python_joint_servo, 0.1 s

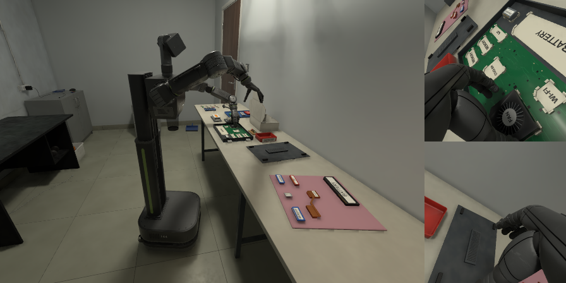R joints 121 12 -110 89 -96 69 -102, 568 25 318, 0 0 -100, 100 0 0, 81, tips 13 -10 103, 18 89 104, 3 90 105, -11 90 102, -24 88 86. L joints 74 70 -98 76 132 -57 -88, 483 388 44, 1 -1 -100, -27 96 -1, 64, tips 13 -1 104, 20 -77 105, 5 -77 106, -8 -34 56, -18 -32 50. Torso joints 722. Base. Camera 374 -1174 572, -4 91 -41, 100 5 1
right.servo_j([2.116, 0.214, -1.919, 1.546, -1.667, 1.201, -1.774])
right.gripper.move(0.081)
right.move_thumb(0.013, -0.010, 0.103)
right.move_index(0.018, 0.089, 0.104)
right.move_middle(0.003, 0.090, 0.105)
right.move_ring(-0.011, 0.090, 0.102)
right.move_little(-0.024, 0.088, 0.086)
left.servo_j([1.287, 1.215, -1.712, 1.331, 2.297, -0.994, -1.532])
left.gripper.move(0.064)
left.move_thumb(0.013, -0.001, 0.104)
left.move_index(0.020, -0.077, 0.105)
left.move_middle(0.005, -0.077, 0.106)
left.move_ring(-0.008, -0.034, 0.056)
left.move_little(-0.018, -0.032, 0.050)
torso.move(0.722)
base.move(0.000, 0.000, 0.000)

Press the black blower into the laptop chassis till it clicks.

left.servo_j([1.287, 1.208, -1.711, 1.308, 2.300, -1.013, -1.537])
left.gripper.move(0.041)
left.move_thumb(0.013, -0.014, 0.104)
left.move_index(0.019, -0.066, 0.105)
left.move_middle(0.005, -0.066, 0.106)
left.move_little(-0.017, -0.032, 0.050)
